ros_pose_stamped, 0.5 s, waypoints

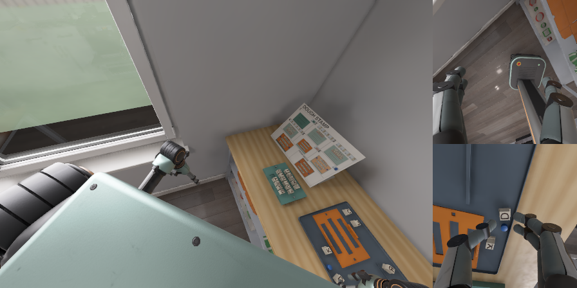R 219 -490 71, 0 0 -100, -81 59 0, 29, tips 0 -23 146, 12 22 147, -12 22 147. L 321 290 154, 0 0 -100, 0 -100 0, 126, tips 0 75 145, 12 -74 147, -12 -74 147. Base. Camera 118 27 844, 54 23 -81, 39 -92 0
right_pose: {position: {x: 0.2191, y: -0.4899, z: 0.0712}, orientation: {x: -0.454, y: 0.891, z: 0.002, w: 0.000}}
right_gripper: {position: 0.0288}
right_thumb: {thumb_x: 0.0000, thumb_y: -0.0235, thumb_z: 0.1455}
right_index: {index_x: 0.0115, index_y: 0.0224, index_z: 0.1469}
right_middle: {middle_x: -0.0115, middle_y: 0.0223, middle_z: 0.1466}
left_pose: {position: {x: 0.3214, y: 0.2896, z: 0.1543}, orientation: {x: 1.000, y: 0.000, z: -0.001, w: 0.000}}
left_gripper: {position: 0.1261}
left_thumb: {thumb_x: 0.0000, thumb_y: 0.0751, thumb_z: 0.1455}
left_index: {index_x: 0.0115, index_y: -0.0741, index_z: 0.1465}
left_middle: {middle_x: -0.0115, middle_y: -0.0741, middle_z: 0.1465}
base: {forward: 0.0000, left: 0.0000, turn_left: 0.000}

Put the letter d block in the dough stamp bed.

right_pose: {position: {x: 0.2204, y: -0.4886, z: 0.0331}, orientation: {x: -0.458, y: 0.889, z: 0.002, w: 0.000}}
right_thumb: {thumb_x: 0.0000, thumb_y: -0.0228, thumb_z: 0.1455}
right_index: {index_x: 0.0115, index_y: 0.0219, index_z: 0.1468}
right_middle: {middle_x: -0.0115, middle_y: 0.0219, middle_z: 0.1465}
left_pose: {position: {x: 0.3215, y: 0.2899, z: 0.1542}, orientation: {x: 1.000, y: 0.000, z: -0.001, w: 0.001}}
base: {forward: 0.0001, left: 0.0001, turn_left: 0.000}
